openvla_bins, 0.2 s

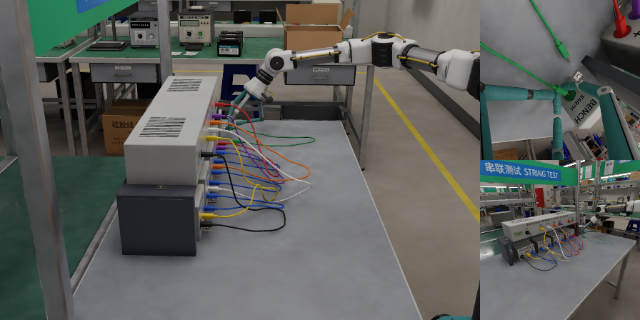R -38 -120 1896, -57 78 26, -81 -48 -33, 11, tips 0 -16 168, 13 1 198, -6 -3 194. Base. Camera 1460, 0 -92 -40

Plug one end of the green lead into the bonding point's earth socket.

123 127 127 128 128 128 22 128 128 128 128 128 128 128 128 128 128 128 128
